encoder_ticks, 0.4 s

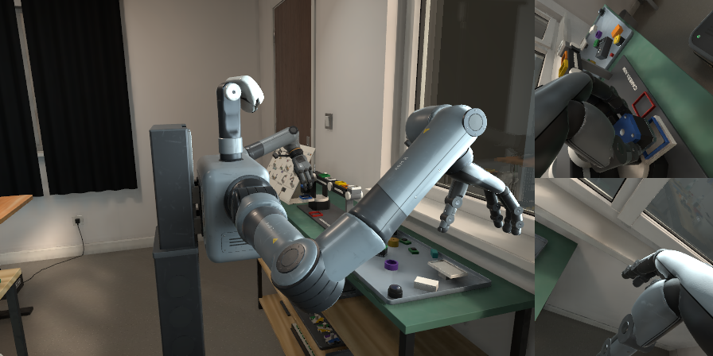R joints -1 81 41 103 -102 95 -165, 457 -440 262, 1 1 -100, 98 -18 1, 96, tips 17 -13 122, 29 106 123, 6 107 125, -18 107 121. L joints -1 83 21 85 119 -98 -93, 452 537 120, 26 1 -97, -2 100 0, 32, tips 17 -22 123, 26 -70 125, 6 -71 124, -14 -42 57. Torso joints 545. Base. Camera -91 -1023 515, 23 95 -21, 97 -24 -2
2039,2972,2511,3218,888,3127,169,96,17,-13,122,29,106,123,6,107,125,-18,107,121,2035,2989,2292,3011,3403,937,989,32,17,-22,123,26,-70,125,6,-71,124,-14,-42,57,545,0,0,2048

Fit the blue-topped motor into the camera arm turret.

2039,2971,2511,3218,888,3127,168,96,17,-13,122,29,106,124,6,107,125,-18,107,121,2026,2984,2295,3016,3397,945,991,17,21,-56,112,24,-52,119,6,-54,118,-13,-42,56,545,0,0,2048
